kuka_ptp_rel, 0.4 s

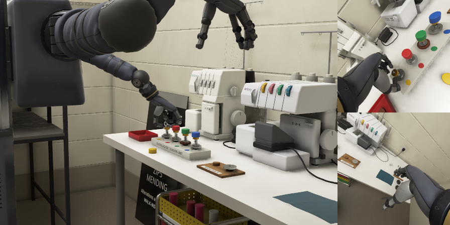R joints 92 91 -52 129 92 -92 39, 380 -362 1138, 0 0 -100, 100 0 0, 96, tips 15 -12 123, 21 106 124, 4 106 125, -13 107 122, -28 104 102. L joints 87 65 -113 100 62 -30 34, 556 322 808, 0 0 -100, -95 31 0, 19, tips 17 -23 106, 17 -70 108, 6 -44 74, -10 -41 64, -22 -40 58. Torso joints 657. Base. Camera -169 -1252 1134, 42 90 -15, 91 -42 1

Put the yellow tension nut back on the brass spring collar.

R: PTP_REL {A1 0.05, A2 -0.16, A3 0.06, A4 -0.13, A5 0.00, A6 -0.16, A7 0.00}
L: PTP_REL {A1 5.40, A2 1.46, A3 -0.98, A4 2.41, A5 4.33, A6 -3.35, A7 -2.58}
L: GRIP(18.7)
L: SET_ring({ring_x 0.0, ring_y 0.5, ring_z 0.9})
L: SET_little({little_x 0.8, little_y 1.0, little_z 0.9})
